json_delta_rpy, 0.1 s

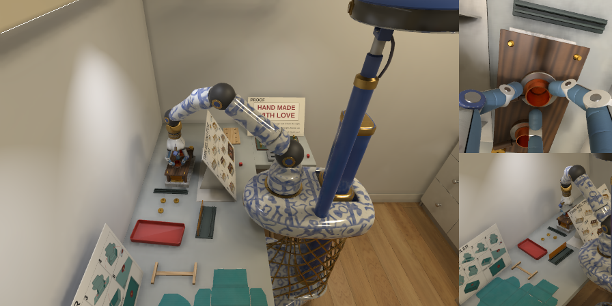R 545 -219 113, 1 1 -100, 93 -37 0, 38, tips 0 -27 146, 24 13 147, -23 13 146. Base. Camera 308 827 993, -1 -78 -62, -100 1 1

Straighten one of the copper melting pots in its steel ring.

{"arm": {"position": {"x": -0.7, "y": -0.1, "z": -0.4}, "grip": 0.26}}
